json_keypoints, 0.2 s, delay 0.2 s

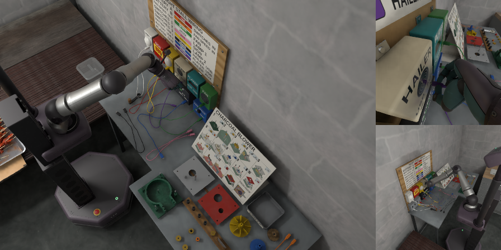R 677 -126 193, 54 -4 -84, -7 -100 0, 0, tips 16 35 106, 18 56 109, 7 45 63, -10 43 56, -22 42 51. Base. Camera 27 -1000 1634, 32 39 -87, 79 -61 1
{"arm": {"points": [613.0, -122.1, 294.6, 677.9, -116.5, 193.4, 676.6, -136.5, 193.4], "thumb": [16.0, 35.4, 106.1], "index": [18.4, 55.7, 109.4], "middle": [6.6, 44.9, 62.9], "ring": [-10.2, 42.7, 55.9], "little": [-21.8, 41.7, 51.1]}, "base": [0.0, 0.0, 0.000]}

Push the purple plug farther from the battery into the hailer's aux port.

{"arm": {"points": [619.7, -120.3, 295.4, 684.7, -114.7, 194.2, 683.4, -134.6, 194.2], "thumb": [20.2, 51.8, 96.8], "index": [22.4, 39.9, 98.3], "middle": [6.6, 44.9, 62.8], "ring": [-10.6, 42.1, 55.8], "little": [-21.4, 41.7, 51.2]}, "base": [0.1, 0.0, 0.000]}
